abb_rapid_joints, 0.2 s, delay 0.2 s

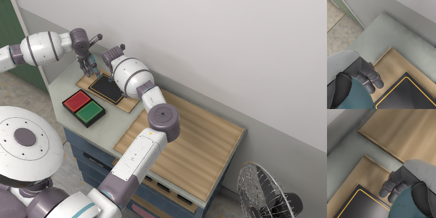R joints 121 0 -98 73 -90 87 -25, 745 258 951, -4 53 -85, 15 -84 -53, 76, tips 22 10 153, 30 106 155, 6 106 154. L joints 108 65 -80 98 79 -92 114, 722 410 957, -5 -50 -86, -15 -85 50, 76, tips 21 -10 153, 30 -106 155, 6 -107 155. Torso joints 430. Base. Camera 6 -549 2267, 47 33 -81, 61 -79 3
T_ROB_R: MoveAbsJ [120.6,-0.2,-97.8,73.2,-89.8,86.8,-24.8], vmax, fine, tool0;
T_ROB_R: g_MoveTo 75.8;
T_ROB_R: Set_thumb [21.7,9.7,153.3];
T_ROB_R: Set_index [29.9,106.1,154.8];
T_ROB_R: Set_middle [5.9,105.8,154.2];
T_ROB_L: MoveAbsJ [108.1,65.4,-80.1,98.2,79.1,-92.5,113.6], vmax, fine, tool0;
T_ROB_L: g_MoveTo 76.0;
T_ROB_L: Set_thumb [21.2,-10.1,153.3];
T_ROB_L: Set_index [29.6,-106.1,154.7];
T_ROB_L: Set_middle [6.1,-106.9,154.7];
Set_torso [429.6];
Set_base [0.0,0.0,0.0];

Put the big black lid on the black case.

T_ROB_R: Set_index [29.9,105.9,154.2];
T_ROB_R: Set_middle [5.9,106.0,154.2];
T_ROB_L: MoveAbsJ [107.0,64.2,-79.3,96.4,79.9,-92.2,121.1], vmax, fine, tool0;
T_ROB_L: g_MoveTo 76.6;
T_ROB_L: Set_thumb [21.3,-10.0,153.3];
T_ROB_L: Set_index [29.6,-105.6,154.7];
T_ROB_L: Set_middle [6.1,-106.7,154.6];
